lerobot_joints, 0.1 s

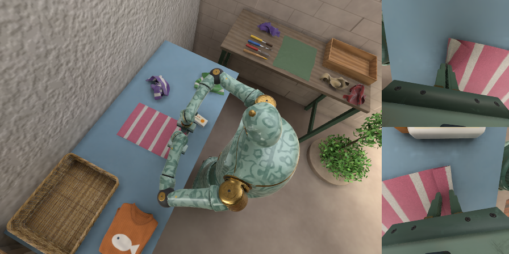R joints 93 24 -106 107 107 -89 21, 415 -72 37, -5 0 -100, -100 1 5, 19. L joints 65 26 -76 112 100 -122 32, 408 73 31, 3 0 -100, 100 0 3, 3. Torso joints 275. Base. Camera 295 417 1148, 8 -43 -90, -90 -42 12
{"right_j1.pos": 93.3, "right_j2.pos": 24.1, "right_j3.pos": -106.1, "right_j4.pos": 107.4, "right_j5.pos": 106.7, "right_j6.pos": -88.6, "right_j7.pos": 21.5, "right_grip.pos": 17, "left_j1.pos": 64.6, "left_j2.pos": 25.6, "left_j3.pos": -75.5, "left_j4.pos": 111.8, "left_j5.pos": 100.2, "left_j6.pos": -122.2, "left_j7.pos": 31.6, "left_grip.pos": 3, "t1.pos": 274.9, "forward.pos": 0.0, "left.pos": 0.0, "turn_left.pos": 0.0}

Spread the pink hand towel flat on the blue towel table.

{"right_j1.pos": 93.3, "right_j2.pos": 24.2, "right_j3.pos": -106.3, "right_j4.pos": 108.2, "right_j5.pos": 105.2, "right_j6.pos": -88.4, "right_j7.pos": 22.4, "right_grip.pos": 21, "left_j1.pos": 63.3, "left_j2.pos": 26.1, "left_j3.pos": -76.1, "left_j4.pos": 113.9, "left_j5.pos": 96.5, "left_j6.pos": -121.6, "left_j7.pos": 32.6, "left_grip.pos": 0, "t1.pos": 274.9, "forward.pos": -0.1, "left.pos": 0.3, "turn_left.pos": 0.0}
